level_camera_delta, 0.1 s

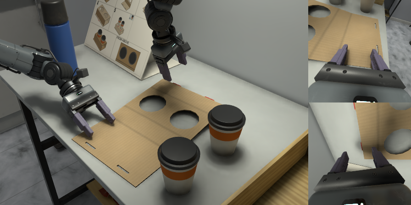R 51 481 898, 23 94 25, -64 34 -69, 71. L -174 558 711, 63 51 -59, -68 0 -73, 70. Base. Camera 579, -2 56 83, 100 3 0

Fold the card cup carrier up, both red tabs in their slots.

R520517523487500512500 L496509500502500502500 B500500500
